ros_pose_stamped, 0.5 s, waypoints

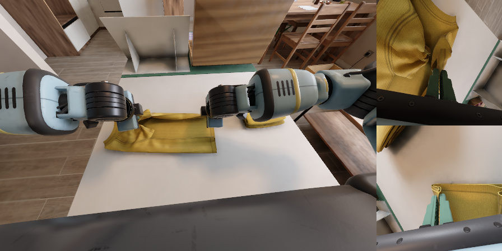R 536 -128 839, 51 -5 -86, -86 6 -51, 5. L 527 160 883, 55 7 -83, 82 12 55, 4. Base. Head -6 54. Camera 205 -7 1244, 58 -6 -81, -10 -100 0
right_pose: {position: {x: 0.5356, y: -0.1282, z: 0.8388}, orientation: {x: -0.656, y: 0.706, z: -0.198, w: 0.178}}
right_gripper: {position: 0.0047}
left_pose: {position: {x: 0.5270, y: 0.1595, z: 0.8826}, orientation: {x: 0.627, y: 0.724, z: 0.215, w: 0.192}}
left_gripper: {position: 0.0043}
base: {forward: 0.0000, left: 0.0000, turn_left: 0.000}
head: {pan: -0.099, tilt: 0.948}

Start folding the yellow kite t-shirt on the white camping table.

right_pose: {position: {x: 0.5320, y: -0.1272, z: 0.8365}, orientation: {x: -0.652, y: 0.704, z: -0.210, w: 0.188}}
right_gripper: {position: 0.0065}
left_pose: {position: {x: 0.5179, y: 0.1587, z: 0.8755}, orientation: {x: 0.606, y: 0.735, z: 0.233, w: 0.196}}
left_gripper: {position: 0.0056}
base: {forward: 0.0001, left: 0.0000, turn_left: 0.000}
